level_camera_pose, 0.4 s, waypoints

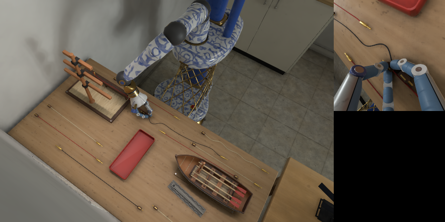R -37 1137 580, 47 82 -33, -68 57 46, 8, tips 0 -11 145, 12 4 145, -12 3 145. Base. Camera 1152, 5 88 47, 100 -6 0
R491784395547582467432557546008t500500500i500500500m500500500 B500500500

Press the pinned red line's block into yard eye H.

R491778395547582467432557546000t500509496i485495492m515495492
